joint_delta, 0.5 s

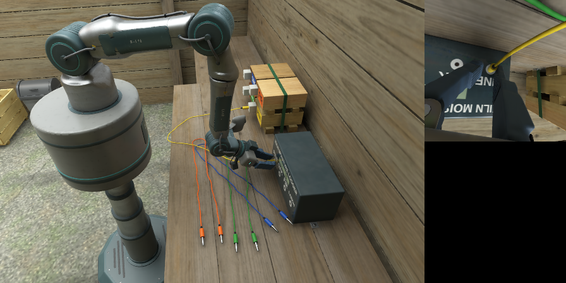R joints 27 76 110 -25 -61 7, 603 -191 62, 83 -2 -56, 11 98 14, 25. Torso joints 410. Camera 193 -873 810, 20 74 -65, 96 -29 -4

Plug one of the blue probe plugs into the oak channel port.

R529459565614504507501
